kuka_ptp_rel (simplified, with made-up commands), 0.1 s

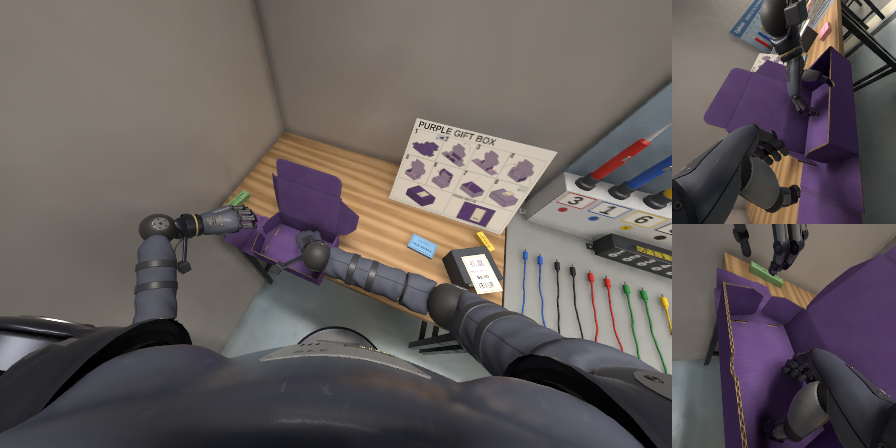R joints 28 3 -76 83 -1 -63 53, 416 131 17, 1 0 -100, 88 47 1, 73, tips 15 3 124, 21 90 125, 4 91 125, -13 91 121, -28 91 109. L joints -6 20 23 100 72 -79 -97, 449 326 109, 46 -9 -89, -28 93 -24, 44, tips 15 -17 125, 21 -76 125, 4 -76 125, -13 -77 121, -28 -79 109. Torso joints 826. Base. Head 5 59. Camera 116 5 722, 52 5 -85, 9 -100 0

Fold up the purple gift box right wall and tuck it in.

R: PTP_REL {A1 0.03, A2 0.00, A3 0.03, A4 -0.08, A5 0.08, A6 0.08, A7 -0.04}
R: GRIP(76.2)
L: PTP_REL {A1 1.94, A2 -0.38, A3 -0.69, A4 -0.87, A5 -3.31, A6 0.40, A7 8.73}
L: GRIP(34.6)
L: SET_thumb({thumb_x 0.1, thumb_y -2.9, thumb_z -0.5})
L: SET_index({index_x 0.0, index_y 4.5, index_z 0.0})
L: SET_middle({middle_x 0.0, middle_y 2.6, middle_z 0.0})
L: SET_ring({ring_x 0.0, ring_y 2.5, ring_z 0.0})
L: SET_little({little_x 0.0, little_y 2.5, little_z 0.0})
